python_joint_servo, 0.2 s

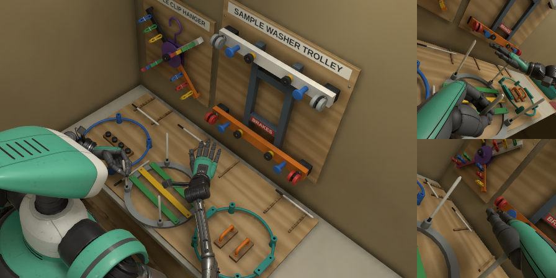R joints 43 38 -51 110 27 -43 28, 552 -21 940, 38 25 -89, 73 51 46, 30, tips 55 104 75, 27 143 97, 4 153 102, -18 144 98, -40 122 85. L joints -15 17 19 128 86 -76 21, 348 146 956, -19 -92 -34, -98 17 10, 0, tips 14 -46 122, 23 -52 124, 6 -54 124, -10 -43 56, -22 -42 51. Torso joints 274. Base. Camera -187 -659 2204, 51 43 -75, 69 -73 6
right.servo_j([0.748, 0.665, -0.889, 1.927, 0.467, -0.753, 0.493])
right.gripper.move(0.030)
right.move_thumb(0.055, 0.104, 0.075)
right.move_index(0.027, 0.143, 0.097)
right.move_middle(0.004, 0.153, 0.102)
right.move_ring(-0.018, 0.144, 0.098)
right.move_little(-0.040, 0.122, 0.085)
left.servo_j([-0.258, 0.302, 0.324, 2.230, 1.506, -1.327, 0.367])
left.gripper.move(0.000)
left.move_thumb(0.014, -0.046, 0.122)
left.move_index(0.023, -0.052, 0.124)
left.move_middle(0.006, -0.054, 0.124)
left.move_ring(-0.010, -0.043, 0.056)
left.move_little(-0.022, -0.042, 0.051)
torso.move(0.274)
base.move(0.000, 0.000, 0.000)

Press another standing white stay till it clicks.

right.servo_j([0.745, 0.665, -0.889, 1.924, 0.467, -0.747, 0.493])
right.move_ring(-0.018, 0.144, 0.097)
left.servo_j([-0.253, 0.309, 0.331, 2.240, 1.511, -1.332, 0.384])
left.move_thumb(0.017, -0.054, 0.119)
left.move_index(0.022, -0.047, 0.122)
left.move_middle(0.006, -0.048, 0.122)
left.move_little(-0.021, -0.041, 0.052)
